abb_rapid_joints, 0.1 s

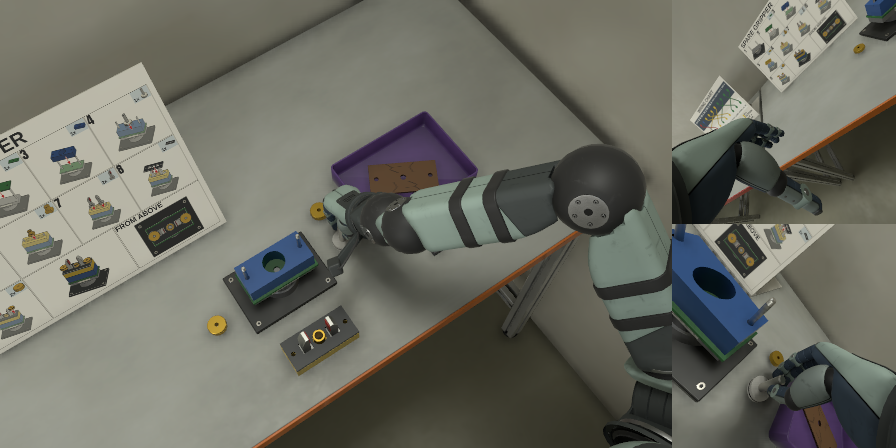R joints 138 11 25 100 36 -1 6, 584 -188 52, 0 0 -100, 96 -28 0, 6, tips 12 31 104, 18 51 105, 4 48 105, -11 44 103. L joints 156 -13 -58 120 -55 -13 -13, 438 352 172, 0 0 -100, -100 0 0, 81, tips 13 10 103, 18 -89 104, 3 -89 105, -11 -90 102. Torso joints 634. Base. Camera 242 156 1039, 32 -31 -89, -76 -65 -5
T_ROB_R: MoveAbsJ [138.0,11.2,25.3,100.3,36.4,-1.4,6.0], vmax, fine, tool0;
T_ROB_R: g_MoveTo 6.1;
T_ROB_R: Set_thumb [12.1,30.6,104.0];
T_ROB_R: Set_index [18.0,50.8,105.3];
T_ROB_R: Set_middle [3.6,47.9,104.6];
T_ROB_R: Set_ring [-10.7,44.3,102.6];
T_ROB_L: MoveAbsJ [156.4,-13.1,-58.5,120.0,-55.5,-13.4,-13.1], vmax, fine, tool0;
T_ROB_L: g_MoveTo 80.6;
T_ROB_L: Set_thumb [12.6,10.3,103.3];
T_ROB_L: Set_index [17.7,-89.0,104.3];
T_ROB_L: Set_middle [3.4,-89.5,105.3];
T_ROB_L: Set_ring [-10.5,-90.1,102.1];
Set_torso [634.5];
Set_base [0.0,0.0,0.0];

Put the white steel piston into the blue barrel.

T_ROB_R: MoveAbsJ [141.7,10.2,26.5,98.6,37.8,-6.6,5.5], vmax, fine, tool0;
T_ROB_R: g_MoveTo 0.0;
T_ROB_R: Set_thumb [13.6,34.4,102.7];
T_ROB_R: Set_index [17.7,47.0,104.3];
T_ROB_R: Set_middle [3.6,48.3,104.3];
T_ROB_R: Set_ring [-10.7,44.2,102.6];
T_ROB_L: MoveAbsJ [156.4,-13.0,-58.5,120.1,-55.5,-13.4,-13.2], vmax, fine, tool0;
